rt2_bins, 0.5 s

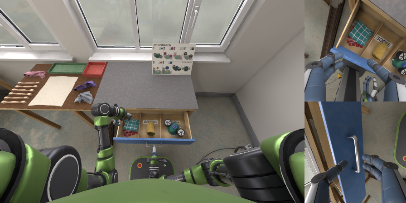R 240 -14 707, 71 -2 -70, -70 2 -71, 34, tips 0 -26 145, 12 25 147, -12 25 147. L 397 202 882, 1 0 -100, 40 -92 0, 56, tips 0 37 145, 12 -36 147, -12 -36 146. Base. Head 0 57. Camera 101 0 1601, 54 0 -84, 0 -100 0

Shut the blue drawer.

0 130 128 123 128 123 128 188 128 128 128 128 128 128 128 128 128 128 128 128 128 128 128 142 128 128 128 128 128 128 128 128 128 128 128 128 128 128
